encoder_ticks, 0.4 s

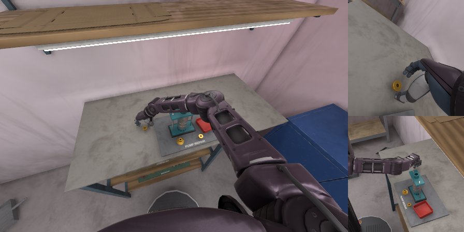R joints 78 5 -113 63 101 -27 -18, 532 121 947, 0 0 -100, 34 94 0, 47, tips 13 10 104, 20 68 105, 6 70 105, -8 33 52, -18 33 47. Torso joints 807. Base. Head -7 52. Camera 127 -10 1522, 62 -8 -78, -12 -99 0
2934,2106,766,2768,3202,1735,1838,47,13,10,104,20,68,105,6,70,105,-8,33,52,-18,33,47,807,0,0,2048,1969,2635

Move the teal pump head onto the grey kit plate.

3106,2169,706,2954,3154,1744,2066,47,12,10,104,20,69,105,6,69,105,-8,34,56,-17,32,50,807,0,0,2048,1969,2635
